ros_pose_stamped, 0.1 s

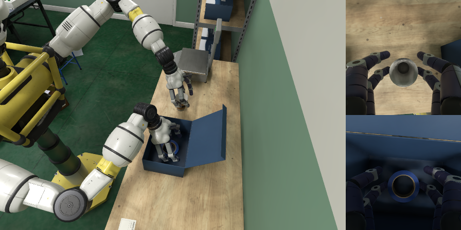R 835 70 44, 43 5 -90, 12 -99 0, 132, tips 29 -79 234, 29 78 235, -29 66 235, -29 -66 234. L 839 416 103, 43 -2 -90, -6 -100 0, 86, tips 29 56 235, 29 -56 235, -29 -56 235, -29 55 235. Camera 916 -504 1061, -10 62 -78, 98 21 4
right_pose: {position: {x: 0.8345, y: 0.0702, z: 0.0440}, orientation: {x: -0.973, y: -0.061, z: -0.222, w: 0.013}}
right_gripper: {position: 0.1315}
right_thumb: {thumb_x: 0.0294, thumb_y: -0.0788, thumb_z: 0.2343}
right_index: {index_x: 0.0295, index_y: 0.0783, index_z: 0.2348}
right_middle: {middle_x: -0.0295, middle_y: 0.0657, middle_z: 0.2345}
right_ring: {ring_x: -0.0295, ring_y: -0.0660, ring_z: 0.2345}
left_pose: {position: {x: 0.8389, y: 0.4162, z: 0.1029}, orientation: {x: 0.975, y: -0.028, z: 0.222, w: 0.006}}
left_gripper: {position: 0.0856}
left_thumb: {thumb_x: 0.0295, thumb_y: 0.0556, thumb_z: 0.2346}
left_index: {index_x: 0.0295, index_y: -0.0555, index_z: 0.2348}
left_middle: {middle_x: -0.0295, middle_y: -0.0555, middle_z: 0.2348}
left_ring: {ring_x: -0.0295, ring_y: 0.0555, ring_z: 0.2348}

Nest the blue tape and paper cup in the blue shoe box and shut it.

right_pose: {position: {x: 0.8345, y: 0.0702, z: 0.0450}, orientation: {x: -0.973, y: -0.061, z: -0.222, w: 0.013}}
right_gripper: {position: 0.1323}
right_thumb: {thumb_x: 0.0294, thumb_y: -0.0795, thumb_z: 0.2342}
right_index: {index_x: 0.0295, index_y: 0.0790, index_z: 0.2347}
right_middle: {middle_x: -0.0295, middle_y: 0.0692, middle_z: 0.2345}
right_ring: {ring_x: -0.0295, ring_y: -0.0695, ring_z: 0.2345}
left_pose: {position: {x: 0.8387, y: 0.4162, z: 0.1029}, orientation: {x: 0.975, y: -0.028, z: 0.222, w: 0.006}}
left_gripper: {position: 0.0748}
left_thumb: {thumb_x: 0.0295, thumb_y: 0.0509, thumb_z: 0.2341}
left_index: {index_x: 0.0295, index_y: -0.0501, index_z: 0.2343}
left_middle: {middle_x: -0.0295, middle_y: -0.0500, middle_z: 0.2343}
left_ring: {ring_x: -0.0295, ring_y: 0.0500, ring_z: 0.2343}
